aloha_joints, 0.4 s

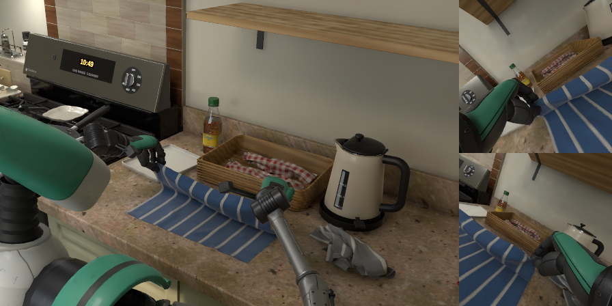R joints 87 62 -71 112 -129 41 -127, 621 -150 1024, 40 33 -85, 86 17 47, 0, tips 12 49 121, 18 55 126, 3 53 125, -12 48 122, -28 50 109. L joints 71 57 -49 112 42 -60 46, 629 195 1020, 41 -12 -91, -90 10 -42, 0, tips 16 -44 122, 21 -57 125, 5 -56 124, -13 -52 122, -28 -55 109. Torso joints 200. Base. Camera -308 -611 1638, 78 47 -42, 54 -84 4
[1.242, 0.987, -0.860, 1.946, 0.740, -1.053, 0.800, 0.00, 0.016, -0.044, 0.122, 0.021, -0.057, 0.125, 0.005, -0.056, 0.124, -0.013, -0.052, 0.122, -0.028, -0.055, 0.109, 1.518, 1.090, -1.232, 1.951, -2.246, 0.708, -2.222, 0.00, 0.012, 0.049, 0.121, 0.018, 0.055, 0.126, 0.003, 0.053, 0.125, -0.012, 0.048, 0.122, -0.028, 0.050, 0.109, 0.200, 0.000, 0.000, 0.000]

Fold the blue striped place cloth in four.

[1.140, 1.084, -0.836, 2.084, 0.639, -0.987, 0.913, 0.00, 0.018, -0.058, 0.116, 0.020, -0.047, 0.121, 0.004, -0.053, 0.123, -0.013, -0.052, 0.122, -0.028, -0.054, 0.109, 1.426, 1.178, -1.212, 2.084, -2.434, 0.650, -2.075, 0.00, 0.018, 0.069, 0.110, 0.020, 0.037, 0.118, 0.004, 0.045, 0.121, -0.012, 0.048, 0.122, -0.027, 0.050, 0.109, 0.200, 0.000, 0.000, 0.000]
